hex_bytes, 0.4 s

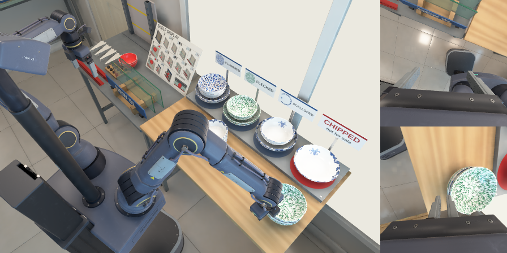R 226 947 361, 15 98 11, 79 -19 58, 13. L -491 701 905, 0 100 0, 83 0 -56, 110. Base. Camera 1084, -4 78 63, 100 5 0

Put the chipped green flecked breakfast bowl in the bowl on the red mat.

7528EB9BD80F806801E1E806807800800800800000800800800
